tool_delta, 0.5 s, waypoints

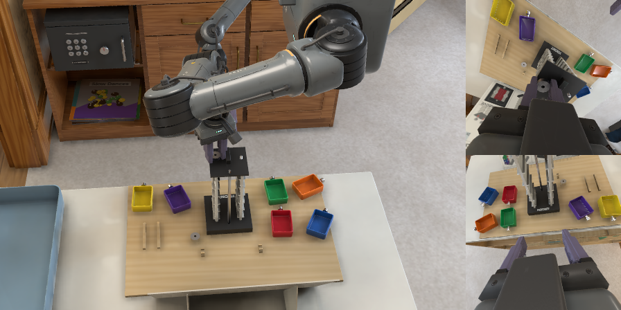R -21 1293 1359, 11 71 -70, -99 0 -16, 74. L -30 1187 1155, 0 100 0, 91 0 41, 26. Base. Camera 1449, 1 72 70, 100 -1 0

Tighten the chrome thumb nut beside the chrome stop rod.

R500500500 L500500500500500626490 B500500500
